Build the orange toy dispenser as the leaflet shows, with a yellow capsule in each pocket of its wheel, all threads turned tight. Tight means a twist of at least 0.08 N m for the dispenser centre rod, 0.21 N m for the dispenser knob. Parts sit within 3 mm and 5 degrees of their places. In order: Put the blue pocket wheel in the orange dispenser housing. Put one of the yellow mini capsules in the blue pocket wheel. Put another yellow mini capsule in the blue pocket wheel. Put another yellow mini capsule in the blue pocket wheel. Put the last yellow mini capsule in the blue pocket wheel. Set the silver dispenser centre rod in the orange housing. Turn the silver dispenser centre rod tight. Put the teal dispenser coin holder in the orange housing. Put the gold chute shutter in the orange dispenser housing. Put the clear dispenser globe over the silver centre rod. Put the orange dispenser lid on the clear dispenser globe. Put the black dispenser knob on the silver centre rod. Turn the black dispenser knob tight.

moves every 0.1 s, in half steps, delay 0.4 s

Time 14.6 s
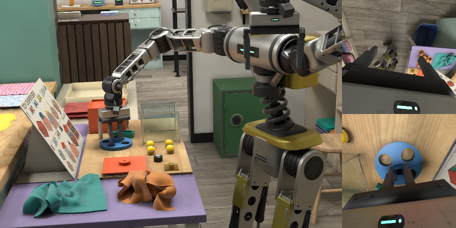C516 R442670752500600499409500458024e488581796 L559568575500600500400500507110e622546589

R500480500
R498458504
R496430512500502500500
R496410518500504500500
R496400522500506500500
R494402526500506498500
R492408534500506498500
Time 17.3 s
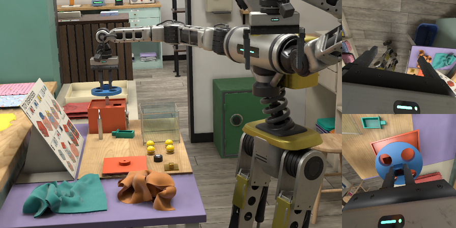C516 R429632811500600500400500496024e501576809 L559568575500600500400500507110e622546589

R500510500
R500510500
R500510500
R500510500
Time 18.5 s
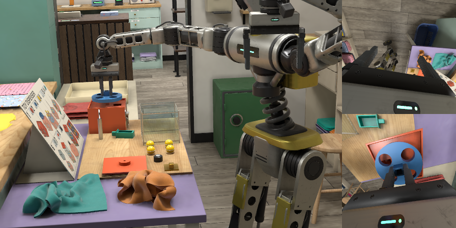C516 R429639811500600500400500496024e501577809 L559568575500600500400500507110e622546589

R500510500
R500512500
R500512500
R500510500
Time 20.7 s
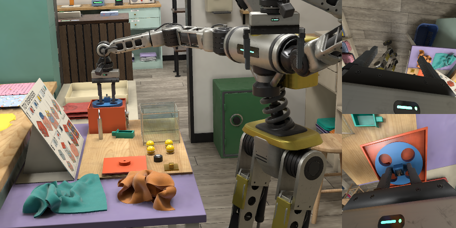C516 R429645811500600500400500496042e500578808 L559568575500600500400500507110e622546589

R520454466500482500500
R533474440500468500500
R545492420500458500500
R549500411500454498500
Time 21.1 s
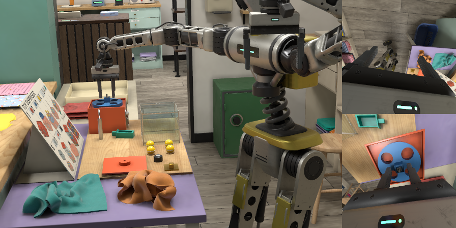C516 R429640810500600500400500495042e501578809 L559568575500600500400500507110e622546589

R551502409500454498500
R551504409500454498500
R551504411500452498503
R551504409500452500500
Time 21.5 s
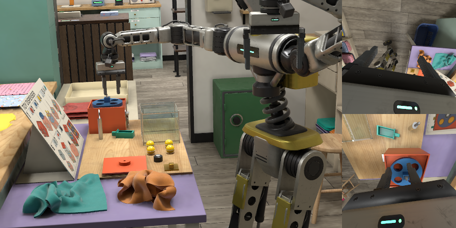C516 R437634796499600500405499470042e507577813 L559568575500600500400500507110e622546589

R551504407498452500500
R551502409498452498500
R549502409500454498500
R549502409500454498500
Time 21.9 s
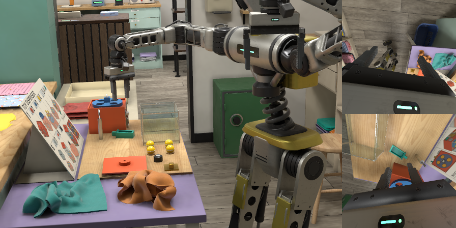C516 R447635779500600501419500442045e509578815 L559568575500600500400500507110e622546589

R551504411500454498500
R549506413500454500500e458492468 Le500500500
R547514415498456500500
R539538428498462498500
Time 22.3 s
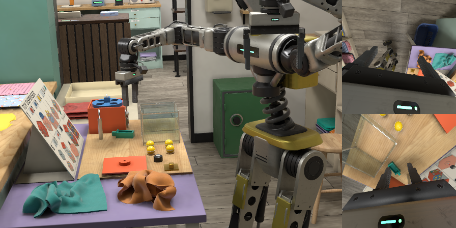C516 R459635756499600501448500415045e505577812 L559568575500600500400500507110e622546589

R533568442500470498500
R527580452500474500500
R524580458498478500500
R518564466498484500500
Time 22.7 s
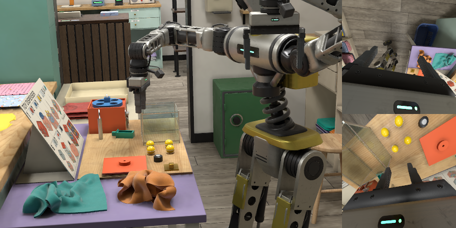C516 R469638737499600500480500402045e496576805 L559568575500600500400500507110e622546589

R512542478500490500500
R506520490500494500500
hold
R500500500
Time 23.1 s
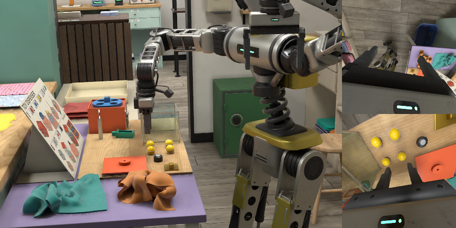C516 R475655727500600500498500400045e488581796 L559568575500600500400500507110e622546589

hold
R500502500
R500514500
R500528500498502500500
R500540500
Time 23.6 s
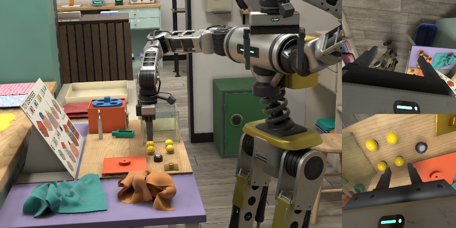C516 R476659725500600501502501400045e486583793 L559568575500600500400500507110e622546589

R500544500
R500540500
R500530500
Re496496496
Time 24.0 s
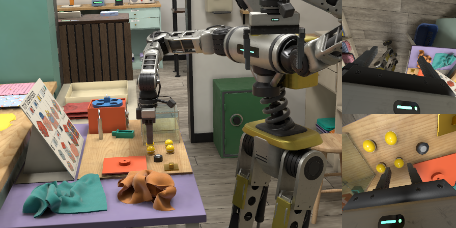C516 R476662725500600500501500400045e486584792 L559568575500600500400500507110e622546589

R500504500
hold
R500500500500500500482
hold
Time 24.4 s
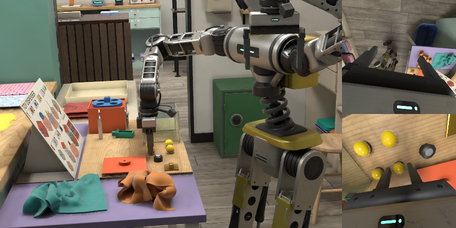C516 R476670725500600500501500400045e485587791 L559568575500600500400500507110e622546589

hold
hold
hold
R500500500500500500496
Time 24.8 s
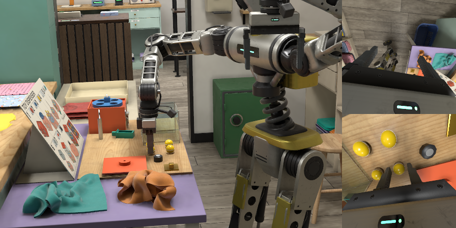C516 R476671725500600499501499400030e484586790 L559568575500600500400500507110e622546589

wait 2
R498478502
R496454506500502500500
R492430518500510500500
R486412532500518500500
R480404542500522500500
R475406548502526498500
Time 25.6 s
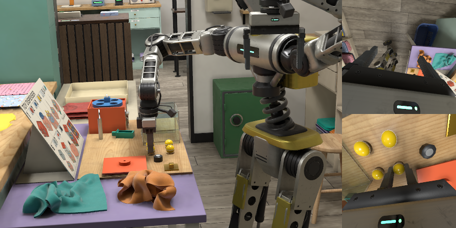C516 R476671725500600500501500400030e485586791 L559568575500600500400500507110e622546589

R473412552502528498500
R469420560500532500500
R461444574500540500500
R455470588500548498500
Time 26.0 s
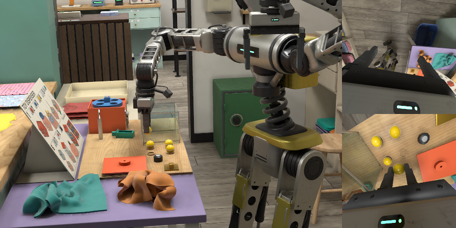C516 R473651731499600499490499401030e491580800 L559568575500600500400500507110e622546589

R451490595502552500500
R451498597502552500500
R451500597500552500500
R449500597500554500500
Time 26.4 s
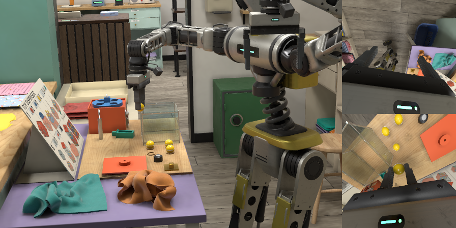C516 R466634744500600499465499406030e500577809 L559568575500600500400500507110e622546589

R449500597502554500500
R451502595502552500500
R451500595502552502500
R451500595502552502500
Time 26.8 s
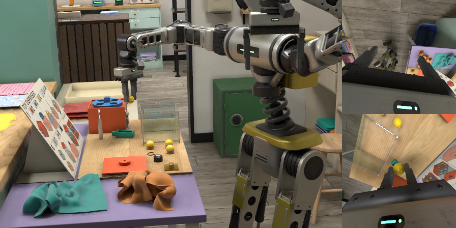C516 R457633763500600499435500424030e509577814 L559568575500600500400500507110e622546589

R453506589502548500500
R459514576500542500500
R473526550500526502500
R488536524502512502500
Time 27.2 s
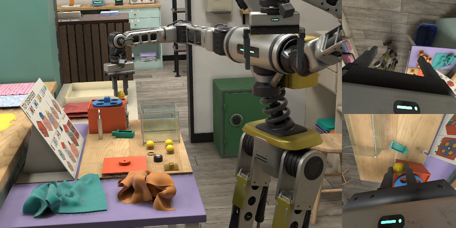C516 R446633784501600499410500456030e511577816 L559568575500600500400500507110e622546589

R496526506
hold
hold
hold
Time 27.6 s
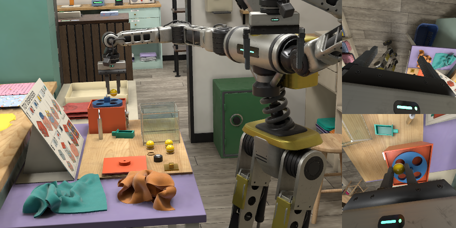C516 R437635802500600499401500489030e508577814 L559568575500600500400500507110e622546589

R500512500
R500524500
R500528498
R500526498
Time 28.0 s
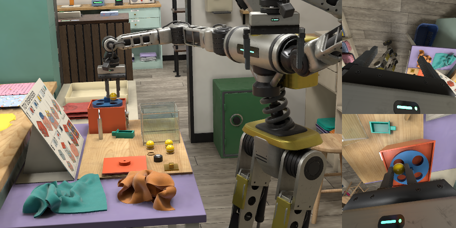C516 R436639804500600500400500491030e508578814 L559568575500600500400500507110e622546589

R500516500
hold
hold
hold
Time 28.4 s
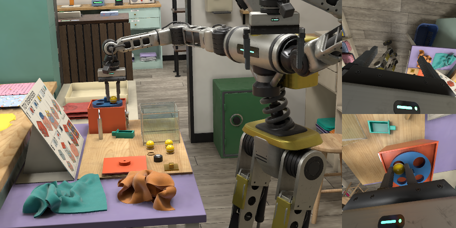C516 R436643804500600500400500491030e507578813 L559568575500600500400500507110e622546589

R500500500500500500510
hold
hold
hold
R500496500
